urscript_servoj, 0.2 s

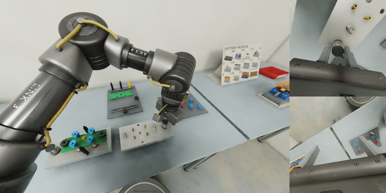R joints 3 147 12 108 -80 58 118, 340 -457 1211, 0 0 -100, 0 100 0, 110. L joints 115 -13 -99 99 -71 21 150, 387 -92 942, 0 0 -100, 81 58 0, 36. Torso joints 650. Base. Head 1 43. Camera 133 1 1352, 73 2 -68, 2 -100 0
servoj([0.0517, 2.5600, 0.2143, 1.8781, -1.3950, 1.0087, 2.0634]) # right
rq_move(0) # right
servoj([2.0004, -0.2333, -1.7291, 1.7316, -1.2427, 0.3693, 2.6149]) # left
rq_move(173) # left
set_torso([0.650])
set_base([0.000, 0.000, 0.0000])
set_head([0.0202, 0.7507])

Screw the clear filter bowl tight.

servoj([0.0523, 2.5618, 0.2133, 1.8763, -1.3962, 1.0104, 2.0608]) # right
servoj([2.0016, -0.2346, -1.7283, 1.7305, -1.2434, 0.3706, 2.7199]) # left
set_base([0.000, 0.000, 0.0001])
set_head([0.0173, 0.7503])
